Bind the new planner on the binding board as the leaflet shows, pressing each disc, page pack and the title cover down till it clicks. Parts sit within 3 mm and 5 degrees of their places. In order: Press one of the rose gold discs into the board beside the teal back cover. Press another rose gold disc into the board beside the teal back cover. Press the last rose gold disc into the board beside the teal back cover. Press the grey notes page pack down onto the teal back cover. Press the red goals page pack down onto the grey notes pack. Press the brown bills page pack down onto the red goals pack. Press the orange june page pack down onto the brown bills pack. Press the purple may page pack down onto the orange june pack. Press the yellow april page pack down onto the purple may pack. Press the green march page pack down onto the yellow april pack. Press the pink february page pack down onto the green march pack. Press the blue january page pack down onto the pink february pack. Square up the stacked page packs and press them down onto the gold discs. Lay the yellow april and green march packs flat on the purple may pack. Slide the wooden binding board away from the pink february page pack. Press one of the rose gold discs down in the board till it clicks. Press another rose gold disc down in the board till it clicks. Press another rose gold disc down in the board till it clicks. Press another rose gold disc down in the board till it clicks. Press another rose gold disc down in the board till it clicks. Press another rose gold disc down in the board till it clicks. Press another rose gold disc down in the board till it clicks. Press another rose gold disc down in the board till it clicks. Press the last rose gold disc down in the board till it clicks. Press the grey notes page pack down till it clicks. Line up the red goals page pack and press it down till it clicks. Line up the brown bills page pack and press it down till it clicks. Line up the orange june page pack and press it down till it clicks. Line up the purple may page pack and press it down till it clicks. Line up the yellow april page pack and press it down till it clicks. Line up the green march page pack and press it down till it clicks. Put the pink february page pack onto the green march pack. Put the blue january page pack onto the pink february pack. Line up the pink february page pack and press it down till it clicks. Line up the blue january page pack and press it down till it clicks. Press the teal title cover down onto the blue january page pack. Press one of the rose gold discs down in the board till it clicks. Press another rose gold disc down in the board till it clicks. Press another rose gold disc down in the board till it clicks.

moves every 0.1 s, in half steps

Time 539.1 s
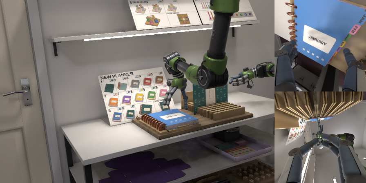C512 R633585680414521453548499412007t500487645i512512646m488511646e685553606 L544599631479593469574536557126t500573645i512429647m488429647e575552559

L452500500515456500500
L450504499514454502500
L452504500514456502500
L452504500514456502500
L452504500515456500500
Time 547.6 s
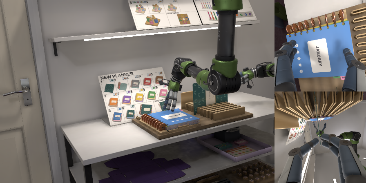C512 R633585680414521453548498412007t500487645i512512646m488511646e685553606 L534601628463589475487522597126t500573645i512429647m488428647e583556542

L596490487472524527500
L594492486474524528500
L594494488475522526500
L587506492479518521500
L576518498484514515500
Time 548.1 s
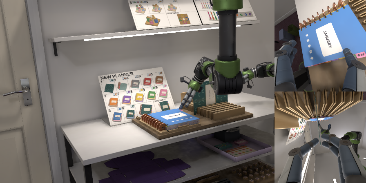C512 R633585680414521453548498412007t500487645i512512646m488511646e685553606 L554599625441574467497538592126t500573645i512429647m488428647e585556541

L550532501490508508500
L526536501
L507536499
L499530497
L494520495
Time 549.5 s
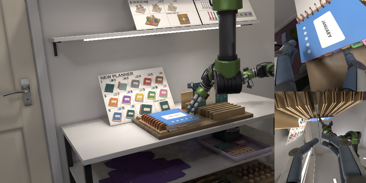C512 R633585680414521453548498412007t500487645i512512646m488511646e685553606 L559607625437570466499543590126t500573645i512429647m488428647e586556542

L495498496
L495498496
L495498496
L495496496
L495494496
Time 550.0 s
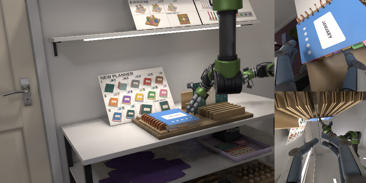C512 R633585680414521453548498412007t500487645i512512646m488511646e685553606 L559607624437570466499543590126t500573645i512429647m488428647e586556541

hold
L496494498t500498501
hold
hold
L499494497t500497502
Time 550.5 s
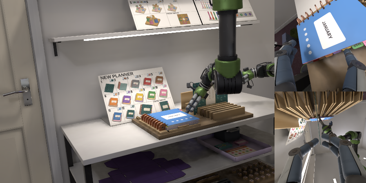C512 R633585680414521453548498412007t500487645i512512646m488511646e685553606 L558607624437570466499543590126t500574645i512429647m488428647e586556541

L497494497t500496502
L497492497
hold
Lt500495501
hold
hold
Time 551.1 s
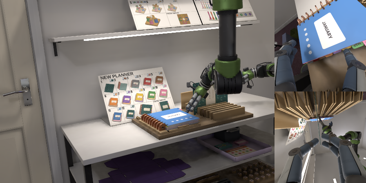C512 R633585680414521453548498412007t500487645i512512646m488511646e685553606 L558606624437570466500543590126t500573645i512429647m488428647e586556541

hold
L496500498t500495502
L499502497
L499504497
L499504497
L501504498
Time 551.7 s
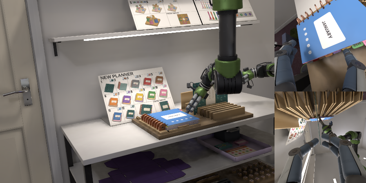C512 R633585680414521453548498412007t500487645i512512646m488511646e685553606 L558607624437570466500543590126t500572645i512429647m488428647e586556541

L502502501
L506502501
L510500502
L512498503
L512494503t500501500
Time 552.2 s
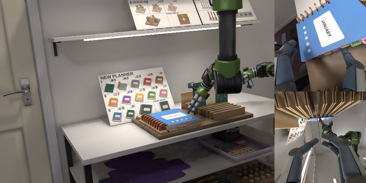C512 R633585680414521453548498412007t500487645i512512646m488511646e685553606 L560607625437570466499543590123t500569647i512429647m488428647e586556542

L508496502t500503499
L504496500t500503499
Lt500502499
hold
hold
L502490490
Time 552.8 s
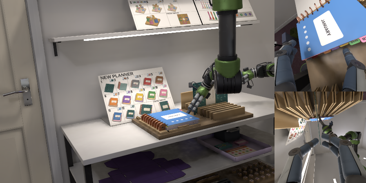C512 R633585680414521453548498412007t500487645i512512646m488511646e685553606 L561607626437570466499543590126t500572646i512429647m488428647e586556543

L504482482499502502500
L503478475
L496480474
L492488479
L490494484
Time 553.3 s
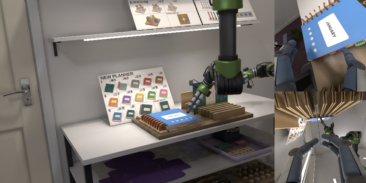C512 R633585679414521453548499412007t500487645i512512646m488511646e685553606 L561603621436569467499543590126t500572646i512429647m488428647e586556539

L490498489
L490498493
L492500494
L492500494
hold
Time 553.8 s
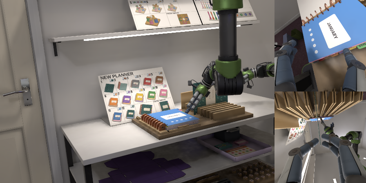C512 R633585680414521453548498412007t500487645i512512646m488511646e685553606 L559603620436569467499543590126t500573645i512429647m488428647e585556537

hold
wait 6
L503492499t500491500i500508500m500509500
L504486500503500499500t500488500i500512500m500512500
L499480502513508495500t500488500i500511500m500512500
L490482502524518491500t500489500i500511500m500511500
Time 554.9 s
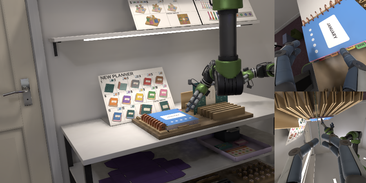C512 R633585680414521453548498412007t500487645i512512646m488511646e685553606 L559601621437571469501541591105t500562646i512440647m488440647e585556536

L476482495529526485500t500488500i500511500m500512500
L468482488531530481500t500488500i500511500m500512500
L461484480528532478500t500489500i500511500m500511500
L459486474526534477500t500488500i500511500m500512500
L460486473526534477500t500488500i500511500m500512500
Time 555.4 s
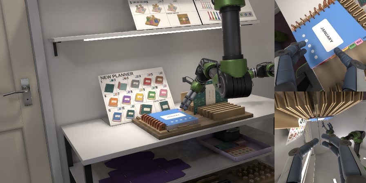C512 R633585679414521453548499412007t500487645i512512646m488511646e685553606 L553598619444583497525520595071t500545646i512456647m488457647e587554518

L464484473529532480500t500488500i500511500m500512500
L472482479534528483500t500488500i500512500m500512500
L480480486539526487500t500488500i500512500m500512500
L485478493541522492500t500487500i500513500m500512500
L488474497545516499500t500488500i500513500m500513500
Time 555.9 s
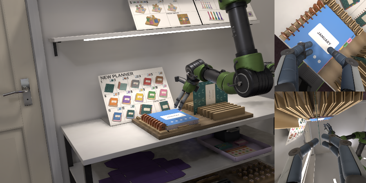C512 R633585679414521453548499412007t500487645i512512646m488511646e685553606 L547595616458586529546493589035t500526646i512473647m488474647e599550506

L493472501547510504500t500496499i500504499m500503499
L497474503548502507500t500486495i500511497m500511497
L502480501546496510500t500496499i500504499m500503499
L505488498543488516500t500487495i500511497m500511497
L513500495536480521500t500504502i500500501m500499501
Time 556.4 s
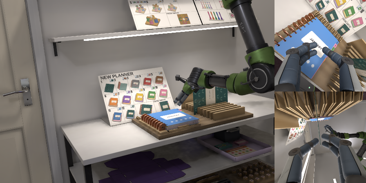C512 R633585680414521453548498412007t500487645i512512646m488511646e685553606 L547590618454569556548466581011t500513643i512485645m488486645e607545498

L520510496528472526500t500497499i500503499m500503499
L522514499518466528500t500507503i500496502m500496502
L520508505513462528500
L519500511508458526500t500505502
L520492514504456520500
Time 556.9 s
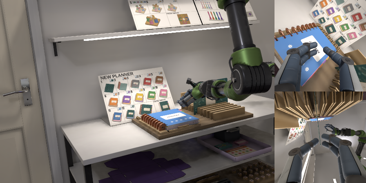C512 R633585679414521453548499412007t500487645i512512646m488511646e685553606 L550591618430549552536462585016t500517645i512484646m488484646e588545492

L522492515500454513500
L524496511497452507500
L527502508490452502500
L531510505484454497500
L533514504477458492500
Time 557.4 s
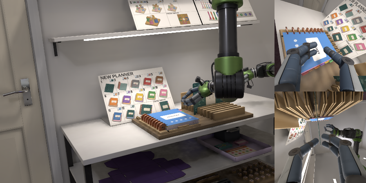C512 R633585680414521453548498412007t500487645i512512646m488511646e685553606 L555591620414546523508467594017t500518645i512483647m488484646e578552510

L534518507475460488500
L536520508473464483500
L535524510469466481500
L534526513468468479500
L533526520469470477500
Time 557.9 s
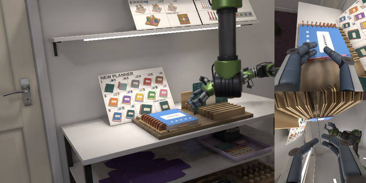C512 R633585680414521453548498412007t500487645i512512646m488511646e685553606 L563596622418556489479488597017t500518645i512483647m488484646e583556530

L530528525470472475500
L526532530470472473500
L518546533475470473500
L511558534479470475500
L503556523486478483500
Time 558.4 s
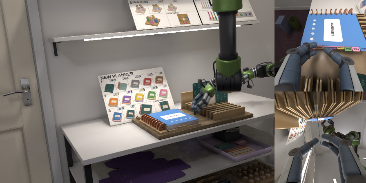C512 R633585680414521453548498412007t500487645i512512646m488511646e685553606 L568605627435565460459514590017t500518645i512483647m488484646e589555551

L498546510493488490500
L495534497
L493530492
L493522492
L492518494
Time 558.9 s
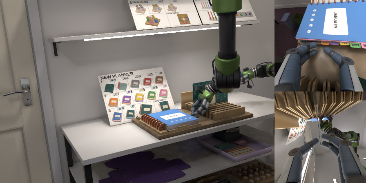C512 R633585679414521453548499412007t500487645i512512646m488511646e685553606 L567613628440566455455518587017t500518645i512483647m488484646e590553556

hold
hold
hold
hold
L497502492
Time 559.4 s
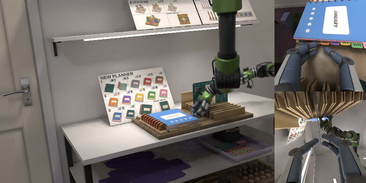C512 R633585680414521453548498412007t500487645i512512646m488511646e685553606 L567614628440566455455518587017t500518645i512483647m488484646e590554556

L492506488
L491508487
L489506491
L492504494
L494506495
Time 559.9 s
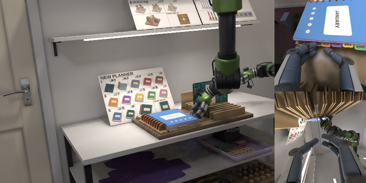C512 R633585680414521453548499412007t500487645i512512646m488511646e685553606 L565616627440566455455518587017t500518645i512483646m488484646e589554554

hold
L495504496502500501500
hold
hold
L495504496500500500500i500501501
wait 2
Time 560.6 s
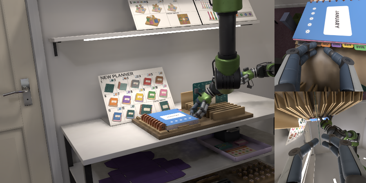C512 R633585680414521453548499412007t500487645i512512646m488511646e685553606 L565616627439566455454518587017t500518645i512483646m488484646e589554555

L495504496505500503500
L495504496509500504500
L495502496514500504500
L495502496514500504500
L495504496512500503500
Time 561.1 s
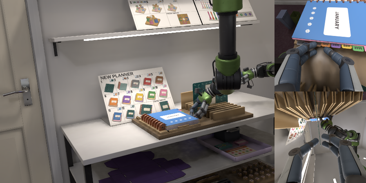C512 R633585680414521453548499412007t500487645i512512646m488511646e685553606 L565615627438567459454511588017t500518645i512483647m488484646e589554553

hold
Li500502500
hold
hold
L497504497495500502500i500503500
L500504496488498501500t500501501
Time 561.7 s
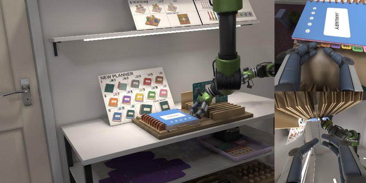C512 R633585680414521453548499412007t500487645i512512646m488511646e685553606 L565615627437566459453511588017t500518645i512483647m488484646e589554553

L502502496483498503500
L502502496483498503500i500503500
L499500497
L495502496t500499500
L494502495498500499500i500501500
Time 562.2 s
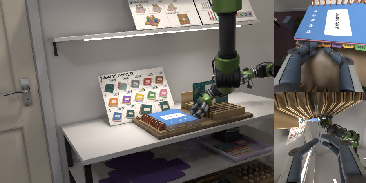C512 R633585680414521453548498412007t500487645i512512646m488511646e685553606 L565616627436561452452517586017t500518646i512485647m488484646e590553557

L492502494t500499499
hold
Li500500499
hold
L496502494
L496502494i500499500
Lt500501501
L496502494500494500500
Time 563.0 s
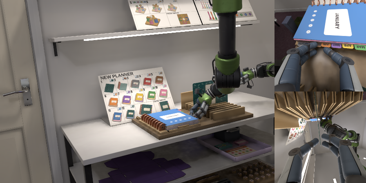C512 R633585680414521453548498412007t500487645i512512646m488511646e685553606 L565616627436561452453518586016t500517645i512484646m488484646e590553557

L494502493500488500500
L493502492502482501500t500502501
L493502492502480501500
L492502490
hold
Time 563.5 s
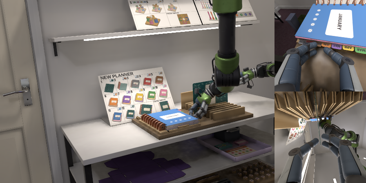C512 R633585680414521453548498412007t500487645i512512646m488511646e685553606 L565616627441561447445517582016t500517645i512484646m488484646e591552561

L492502488497496501500
hold
hold
L492502490504500502500
L492502490507502503500t500502502
